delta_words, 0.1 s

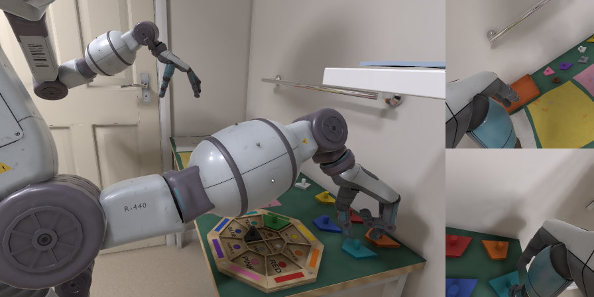R 314 332 461, 5 100 0, 97 -5 -23, 17, tips 21 32 153, 23 84 155, 8 55 93. L -172 113 1042, 0 100 0, -96 0 -29, 119, tips 21 14 152, 30 -130 154, 6 -130 154. Base. Camera 1128, 1 31 95, 100 -3 0

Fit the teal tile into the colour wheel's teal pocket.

R left 1 down 6t500500500i500499500 L right 0 B500500500
